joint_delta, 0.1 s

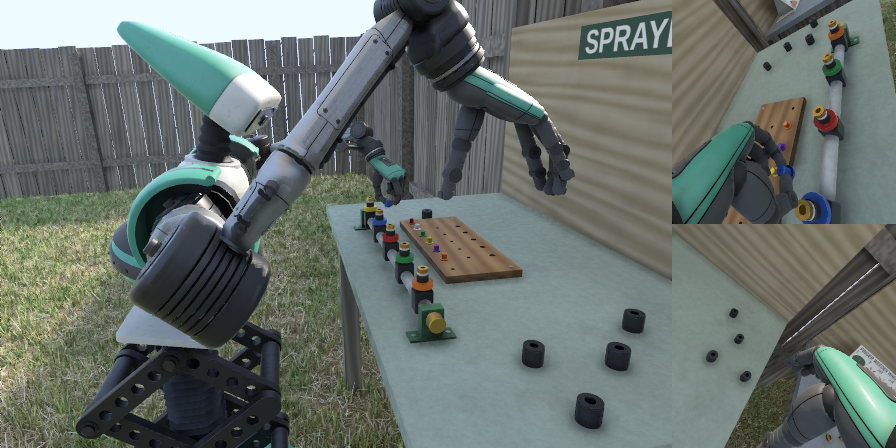R joints 133 80 -74 102 -89 100 -159, 452 -397 356, 1 0 -100, 100 0 1, 96, tips 15 -12 123, 21 106 124, 4 106 125, -13 107 122, -28 104 102. L joints 103 85 -81 110 111 -66 -29, 482 305 138, 1 -1 -100, -62 79 -1, 2, tips 18 -34 106, 18 -57 108, 7 -45 63, -10 -42 56, -22 -41 51. Torso joints 179. Base. Camera 217 -891 485, 9 95 -31, 99 -11 -5

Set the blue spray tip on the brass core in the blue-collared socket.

R500500500499500499499500t500500500i500500500 L497544511499526474459498t500495497i501507496m500500500r500500500l500500500 B500500500
